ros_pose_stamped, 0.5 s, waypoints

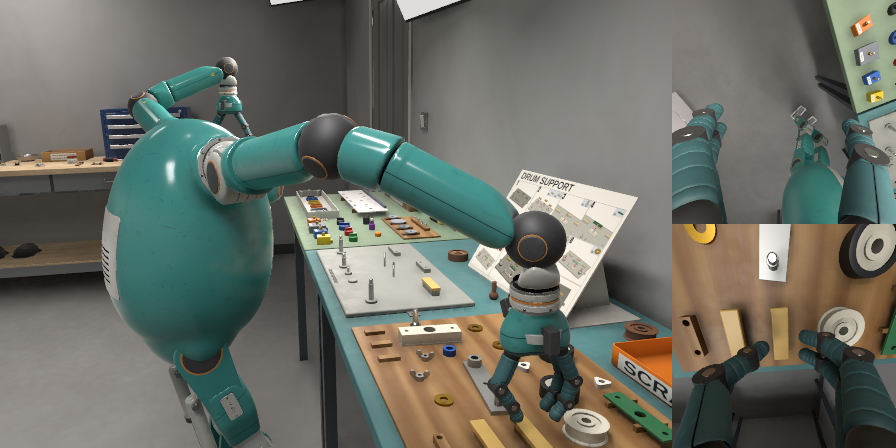R 200 -798 55, 6 -3 -100, 94 -33 6, 32, tips 0 -25 145, 12 24 147, -12 24 147. L 260 542 326, -1 2 -100, 65 -76 -2, 126, tips 0 75 145, 12 -74 147, -12 -74 147. Base. Camera -333 -1211 469, 48 84 -24, 87 -50 -2
right_pose: {position: {x: 0.1997, y: -0.7977, z: 0.0552}, orientation: {x: 0.814, y: 0.580, z: 0.017, w: 0.028}}
right_gripper: {position: 0.0320}
right_thumb: {thumb_x: 0.0000, thumb_y: -0.0250, thumb_z: 0.1452}
right_index: {index_x: 0.0115, index_y: 0.0241, index_z: 0.1467}
right_middle: {middle_x: -0.0115, middle_y: 0.0241, middle_z: 0.1468}
left_pose: {position: {x: 0.2603, y: 0.5424, z: 0.3261}, orientation: {x: -0.939, y: -0.344, z: -0.001, w: 0.011}}
left_gripper: {position: 0.1261}
left_thumb: {thumb_x: 0.0000, thumb_y: 0.0751, thumb_z: 0.1454}
left_index: {index_x: 0.0115, index_y: -0.0740, index_z: 0.1466}
left_middle: {middle_x: -0.0115, middle_y: -0.0740, middle_z: 0.1466}
base: {forward: 0.0000, left: 0.0000, turn_left: 0.000}

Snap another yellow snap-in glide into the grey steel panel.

right_pose: {position: {x: 0.1967, y: -0.7973, z: 0.0227}, orientation: {x: 0.817, y: 0.576, z: 0.023, w: 0.021}}
right_gripper: {position: 0.0323}
right_thumb: {thumb_x: 0.0000, thumb_y: -0.0247, thumb_z: 0.1452}
right_index: {index_x: 0.0115, index_y: 0.0242, index_z: 0.1466}
right_middle: {middle_x: -0.0115, middle_y: 0.0242, middle_z: 0.1468}
left_pose: {position: {x: 0.2607, y: 0.5413, z: 0.3255}, orientation: {x: -0.939, y: -0.344, z: 0.001, w: 0.011}}
